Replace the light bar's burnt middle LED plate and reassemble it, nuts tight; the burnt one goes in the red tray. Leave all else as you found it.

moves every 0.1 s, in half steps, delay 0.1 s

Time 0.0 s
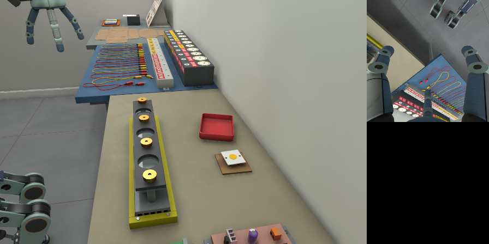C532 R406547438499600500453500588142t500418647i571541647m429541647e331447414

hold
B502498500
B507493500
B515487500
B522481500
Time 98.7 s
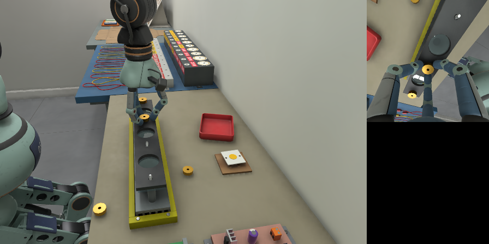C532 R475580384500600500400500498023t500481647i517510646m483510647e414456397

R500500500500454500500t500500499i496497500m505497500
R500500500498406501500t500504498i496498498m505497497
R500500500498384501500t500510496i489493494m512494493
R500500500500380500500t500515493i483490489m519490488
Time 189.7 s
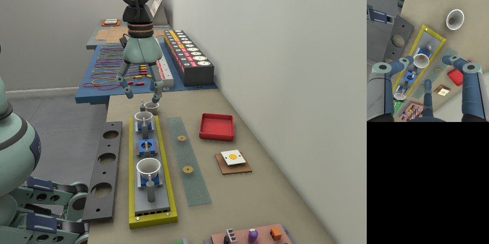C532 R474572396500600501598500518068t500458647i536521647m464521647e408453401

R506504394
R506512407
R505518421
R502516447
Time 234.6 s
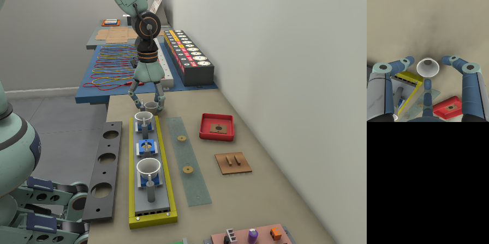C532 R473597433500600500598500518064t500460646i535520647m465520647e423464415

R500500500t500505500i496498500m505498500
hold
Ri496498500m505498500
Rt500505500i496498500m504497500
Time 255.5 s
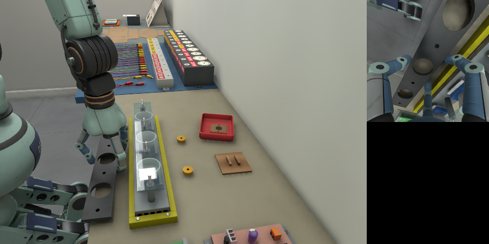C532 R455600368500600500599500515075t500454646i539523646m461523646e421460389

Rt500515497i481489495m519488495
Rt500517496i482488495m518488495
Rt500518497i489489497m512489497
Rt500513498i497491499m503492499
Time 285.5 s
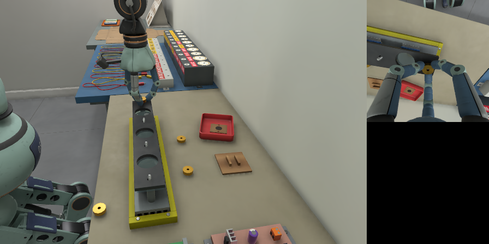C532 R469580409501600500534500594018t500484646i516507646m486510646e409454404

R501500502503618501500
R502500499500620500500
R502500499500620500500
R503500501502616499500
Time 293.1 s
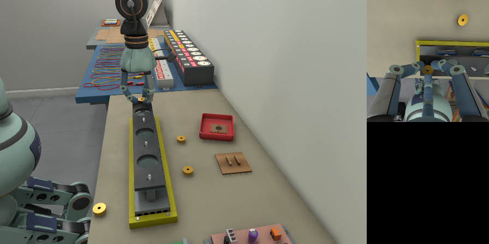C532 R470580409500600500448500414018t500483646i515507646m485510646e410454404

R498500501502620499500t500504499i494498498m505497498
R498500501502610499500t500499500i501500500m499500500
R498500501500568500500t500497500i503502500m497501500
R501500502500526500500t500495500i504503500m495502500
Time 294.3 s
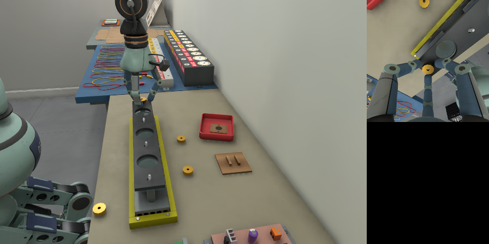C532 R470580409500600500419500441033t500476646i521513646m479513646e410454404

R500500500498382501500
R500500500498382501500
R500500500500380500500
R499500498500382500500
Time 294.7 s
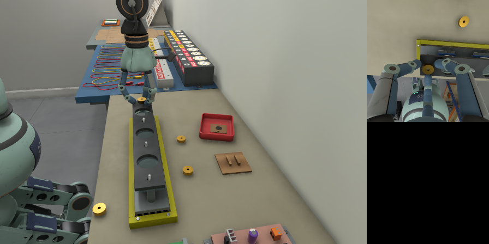C532 R470580409500600499495499400033t500476646i521513646m479513646e410454404

R499500498500382500500
R500500500500382500500
R500500500499382498500
R500500500499384498500
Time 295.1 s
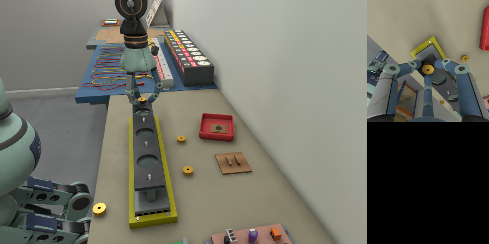C532 R469580409501600500575499433033t500476646i521513646m479513646e409454404

R500500500498382501500
R500500500498384501500
R501500502500382500500
R500500500500380500500
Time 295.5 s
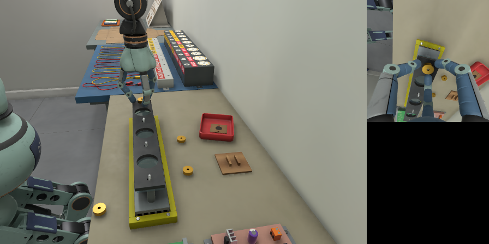C532 R469580409501600501599499516033t500476646i521513646m479513646e409454404

R500500500497382499500
R500500500497380499500
R500500500498380501500
R500500500498382501500
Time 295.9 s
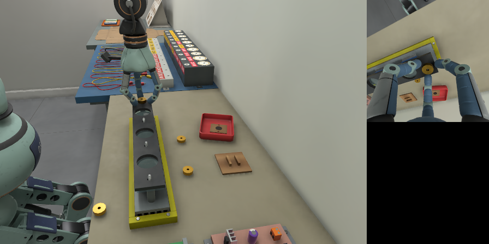C532 R469580409500600500549499587033t500476646i521513646m479513646e409454404

R500500500500384500500
R500500500500382500500
R500500500498382501500
R500500500497380499500
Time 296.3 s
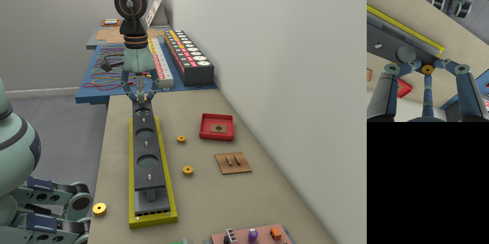C532 R469580409500600501463499593033t500476646i521513646m479513646e410454404

R500500500500382500500t500505500i496497500m504497500
R500500500500382500500
R500500500500390500500t500505500i496497500
R498500501500430500500t500505500i496498500m504498500
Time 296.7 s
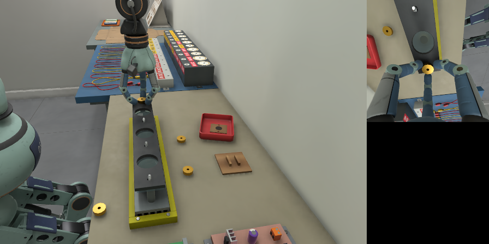C532 R469580409499600501405499531025t500480647i518510647m482510646e410454404

R500500500500484500500t500499500i496498500m504498500
R500500500500546500500t500499500i496498500m504498500
R498500501500594500500t500505498i496497498m504497498
R500500500500614500500t500514494i485492492m514491492
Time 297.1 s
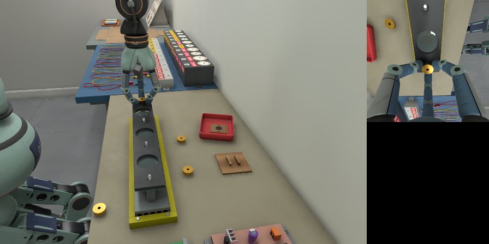C532 R469580409499600501416499554022t500480647i516508647m485510647e409454404

R500500500500618500500t500521490i476488485m522486485
R500500500500618500500t500522488i474487482m525485482
R500500500502620499500t500521489m525484482
R500498500502618499500
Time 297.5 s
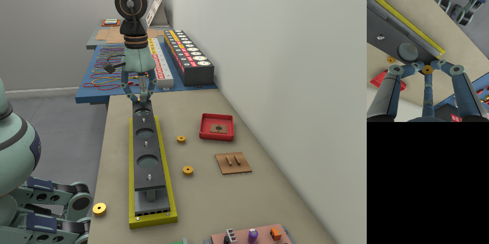C532 R469580409500600501491499600017t500483646i515506646m486510646e409454404

R500498500502616499500i474489483
R500498500501618502500i474490483
R500498500501618502500
R500498500502620499500
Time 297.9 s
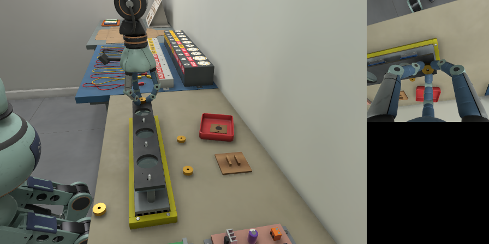C532 R469580409500600500570500571017t500483646i515506646m486510646e409454404

R500498500502620499500
R500498500502620499500
R500498500500618500500
R500498500500620500500
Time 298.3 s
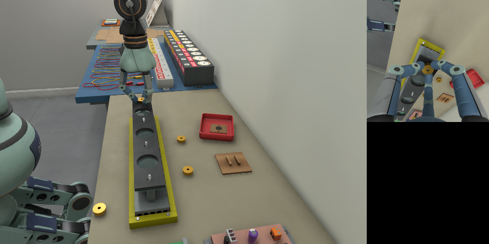C532 R469580409501600500599499489017t500484646i515507646m486510646e409454404

R499498498502620499500i473491483
R499498498502620499500
R499498498502618499500
R499498498502620499500
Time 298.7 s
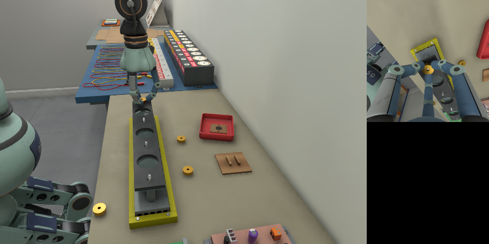C532 R470580409501600499553499415018t500484646i515507646m486510646e409454404

R497498499502616499500
R497498499503620501500
R497498499501620502500i472491483m523482483
R498498501500618500500
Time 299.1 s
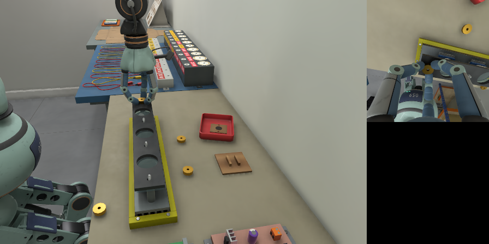C532 R470580409500600500469500405018t500484646i515507646m486510646e410454404

R498498501500620500500t500515493i478493488m518486488
R497498499502620499500t500505498i492498497m507495497
R497498499502610499500t500499500i500501500m499500500
R498498501500568500500t500497500i502503500m497501500
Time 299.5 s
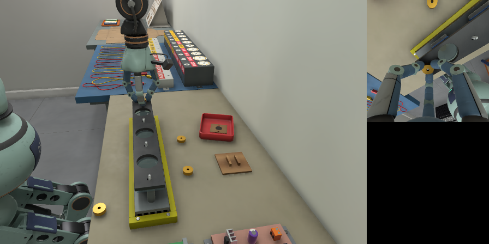C532 R470580409500600500407500463020t500482646i518505646m488513646e410454404

R498500501501526502500t500495500i502505500m494500500
Rt500494499i504506499m492500500
R500500500500500500500t500495500i504505500
Rt500498500i502503500
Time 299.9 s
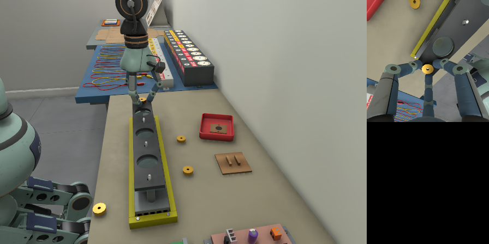C532 R469580409499600500404499474032t500476646i521511646m480513646e410454404

Rm499500500
R500500500500494500500
R500500500500456500500
R500500500499418498500
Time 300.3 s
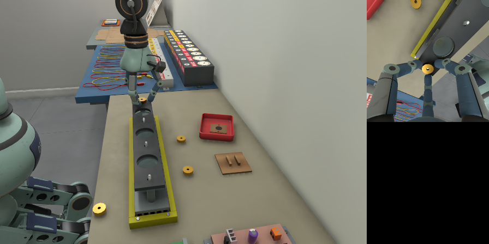C532 R469580409499600500405500468033t500476646i521512646m479513646e410454404

R500500500499400498500
R500500500497396499500
R502500499498396501500
R502500499500394500500
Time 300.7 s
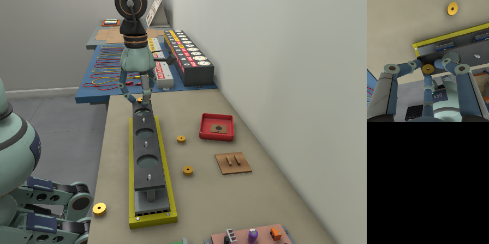C532 R469580409500600499462499408033t500476646i521512646m479513646e409454404

R500500500500396500500
R500500500500398500500
R500500500500396500500
R500500500500396500500t500504500i497498500m503497500
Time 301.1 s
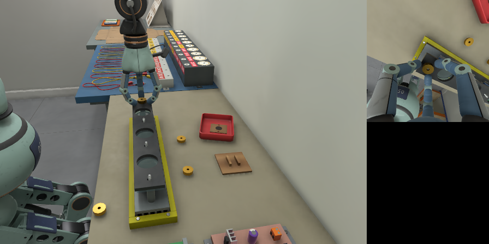C532 R469580409500600500538500408033t500476646i521512646m479513646e409454404

R500498500498398501500
R500498500497404499500t500504500i496498500m504498500
R500500500500438500500t500504500i496498500m504498500
R500500500500484500500t500504500i496498500m504498500
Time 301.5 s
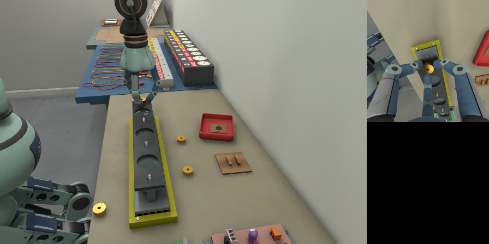C532 R469580409500600500586500449024t500480646i518510646m483510646e409454404

R502500499500536500500t500504500i496498500m504498500
R500500500500574500500t500501500i499500500m501500500
R500502500502592499500t500510496i488494494m512493494
R500502500502594499500t500517491i478489487m520487487
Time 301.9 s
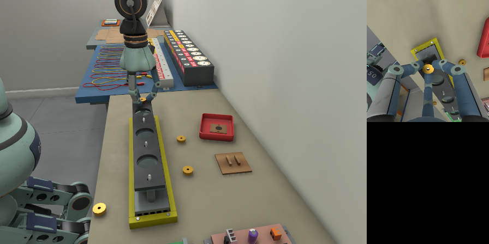C532 R469580409500600500563500422022t500481647i517509647m484510647e409454404

R500500500500594500500t500517491i477490486m521485486
R500500500500588500500i476492486m518484486
R500500500502554499500i476494487m517483487
R500498500500520500500t500518490i473494484m520481484
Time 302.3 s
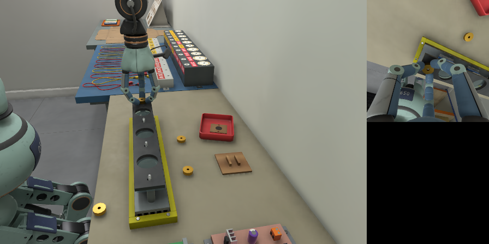C532 R469580409501600500501500400018t500484646i517505646m487511646e409454404

R500498500500504500500t500520488i470493481m522479482
Rt500522486i467491478m524477479
Rt500522487i467492479
Ri467493479
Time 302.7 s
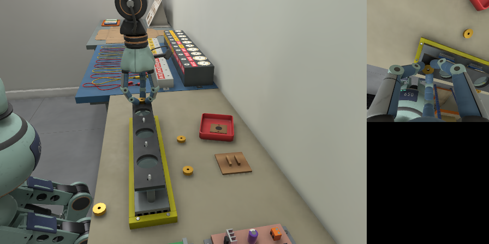C532 R470580409500600500500500400017t500484645i517505645m487511646e409454404

Rm524476479
R499496498
Ri466494479m523475479
hold
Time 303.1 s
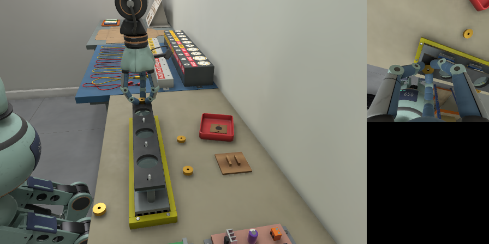C532 R470580409500600500500500400017t500484645i516505645m487511646e409454404

hold
R499496498500524500500
R497496499500548500500
R497496499500556500500t501522487i466495479m524475478
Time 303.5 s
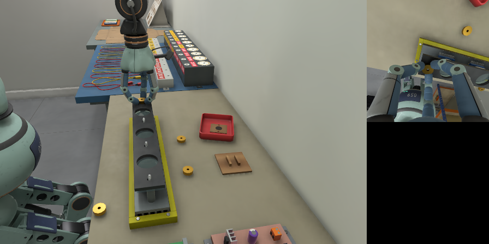C532 R470580409500600500483500401017t500484645i516506645m486510646e409454404

R497496499500552500500
R500496500500534500500
hold
Rt501523486i475484481m522475479
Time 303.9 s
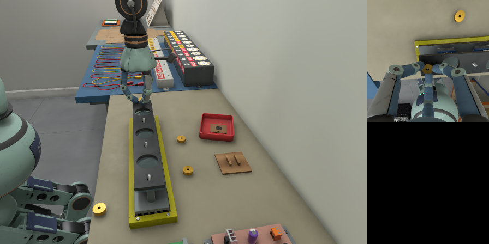C532 R470580409500600499460500408017t500483646i509514645m487509645e409454404

Ri477483482
hold
R498496501
R498496501500516500500i477483482
R498498501502538499500
R498496501502552499500i477482482
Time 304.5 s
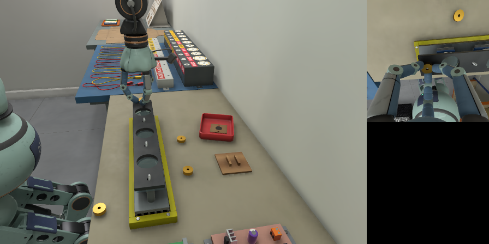C532 R470580409500600500453500412017t500482646i510512645m487508645e409454404

R499496503500556500500
R501498502500544500500i477483482m520477480
R501496502500524500500
hold
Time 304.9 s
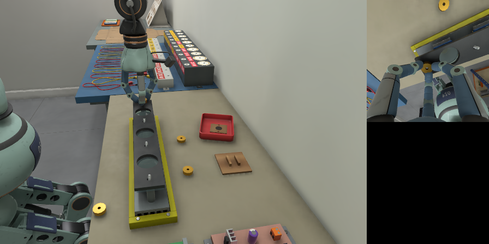C532 R469580409500600500427500432017t500481646i513509645m489509645e409454404

Rt500526485m517476481
hold
Rt500514494i486492492m511488492
Rt500499500i499500500m501500500
Rt500498500i502501500m498501500
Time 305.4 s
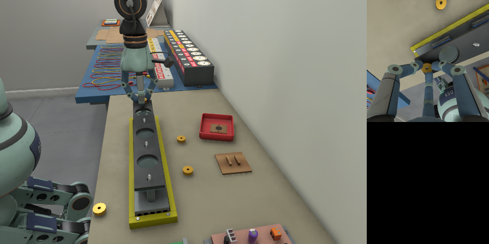C532 R469580409500600499426500433019t500480646i514510646m490510645e409454404

Rt500496500i503501500m496501500
Rt500496499i503501499m496500499
Rt500497500
Rt500499500i501501500
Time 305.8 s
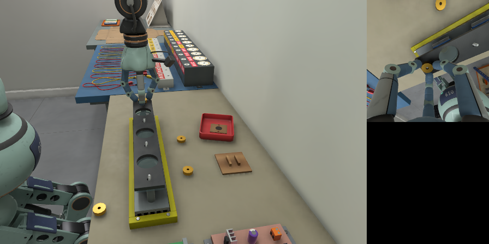C532 R469579409500600500426500433027t500475646i518511645m485511645e409454404

Rt500501500
Rt500501500i502501501m496501501
Rm495501501
Ri503501501
Rt500499500m497500501
Rm498500501
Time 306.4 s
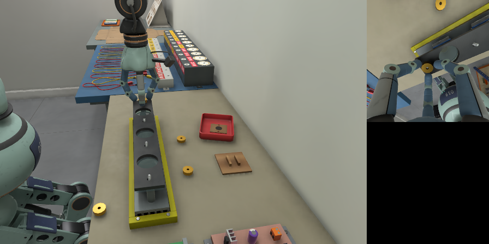C532 R469579409500600500426500433032t500475646i521512646m480512646e409454404

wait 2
Rm499500500
R500502500
hold
R500502500
hold
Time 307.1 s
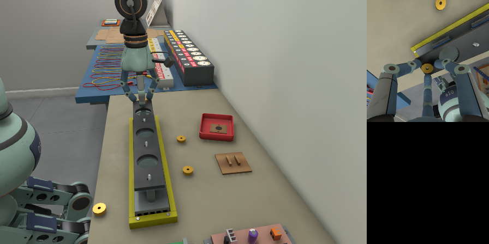C532 R469580409500600500426500433033t500475646i521512646m479512646e409454404

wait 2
R500490500501482502500
R502480499501460502500
R504470498500432500500
R507464496500408500500
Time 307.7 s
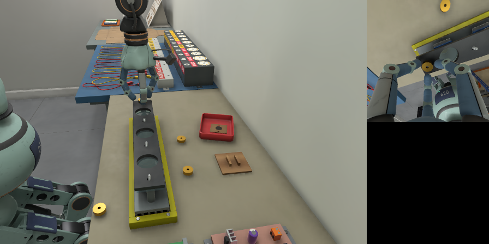C532 R470578409500600500436500423033t500475646i521512646m479512646e408454404

R524474485500396500500
R543490474498394501500
R563500461498394501500
R577500454498394501500
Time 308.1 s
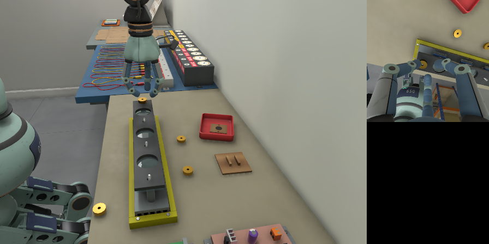C532 R476572405499600500515500401033t500475646i521512646m479512646e411455402

R581500452500394500500
R576500455499394498500
R561500462499392498500
R543500474497394499500
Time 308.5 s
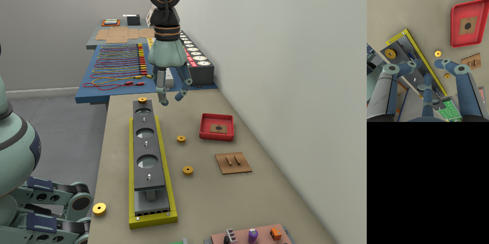C532 R493572395500600500581500442033t500475646i521512646m479512646e423461399

R522500486497396499500
R508500494499394498500
R504500498500392500500
R502500499498392501500
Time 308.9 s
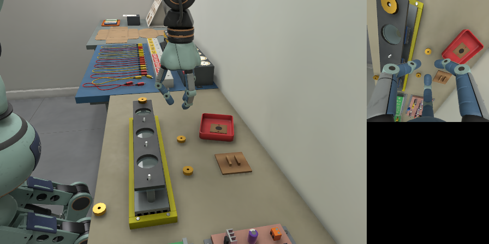C532 R498572392500600500598500517033t500475646i521512646m479512646e425462399

R500500500498394501500
R500500500500394500500
R500500500500394500500
R500500500499394498500
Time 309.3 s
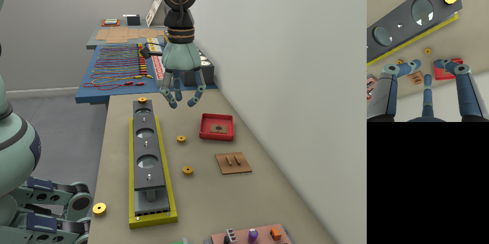C532 R498573392500600500556500583033t500475646i521512646m479512646e425462398

R500502500499394498500
R498508501498394501500
R500530500498392501500
R500550500498394501500
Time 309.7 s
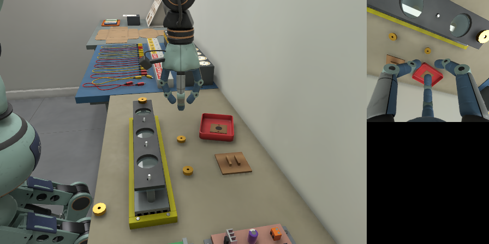C532 R498573392501600500489500599033t500475646i521512646m479512646e425462398

R500560500500396500500
R500560500500402500500
R500556500499426498500
R500548500499454498500
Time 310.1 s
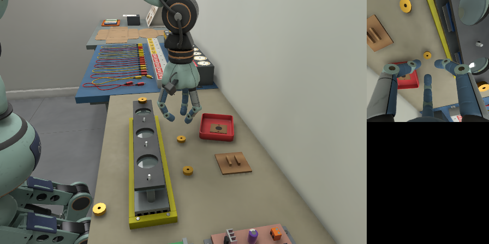C532 R498587392500600501418499558033t500475646i521512646m479512646e432468398

R500536500500478500500
R500530500500492500500
R500520500
R498512501
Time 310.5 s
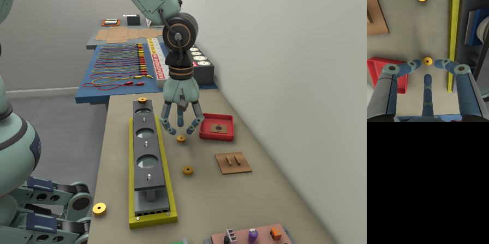C532 R498595392500600501410500545033t500475646i521512646m479512646e436471398

hold
hold
hold
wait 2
R502512499
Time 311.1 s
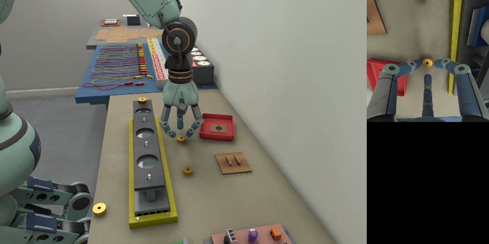C532 R498595392500600501411500545033t500475646i521512646m479512646e436471398

R504522498498500501500
R504524498
R500522500
R500516500
